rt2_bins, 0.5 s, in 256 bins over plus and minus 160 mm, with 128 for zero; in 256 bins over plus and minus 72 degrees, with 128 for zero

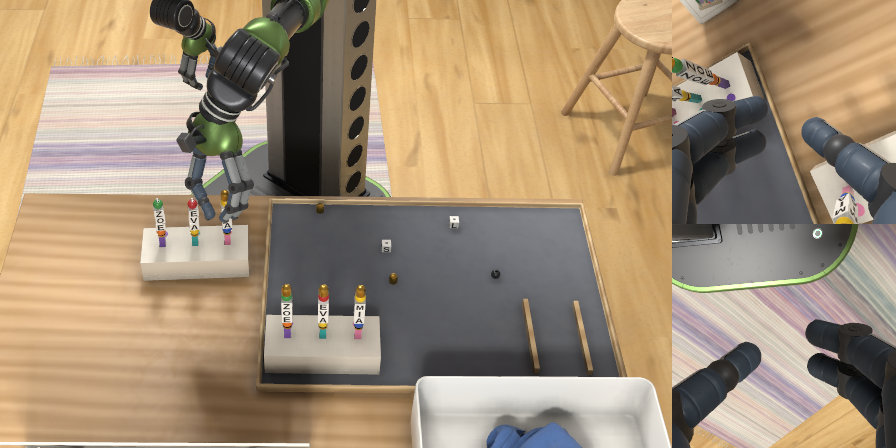R 73 -199 641, 0 -1 -100, 100 0 0, 27, tips 0 -23 145, 12 22 147, -12 22 147. L 623 413 1028, 41 41 -82, 20 -91 -35, 21, tips 0 20 146, 12 -18 147, -12 -18 147. Base. Camera 1330 1181 2102, -54 -42 -73, -63 78 2

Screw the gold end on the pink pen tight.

0 128 128 128 128 128 128 200 128 128 128 128 128 128 128 128 128 114 120 121 113 136 146 213 128 128 128 128 128 128 128 128 128 128 128 128
